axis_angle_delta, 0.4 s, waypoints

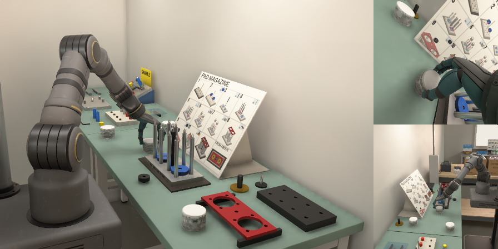R 433 372 890, 1 0 -100, 99 -13 0, 51, tips 13 6 105, 20 70 106, 5 70 105. Base. Camera -48 -817 1340, 45 85 -29, 89 -46 3

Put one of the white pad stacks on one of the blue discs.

position: 0.0 0.0 2.2; rotation: -0.29 0.63 -0.72 0.7; gripper: 3.7; thumb: 0.0 1.0 0.0; index: 0.0 -0.6 0.0; middle: 0.0 -0.6 -0.1
base: 0.0 0.0 0.0
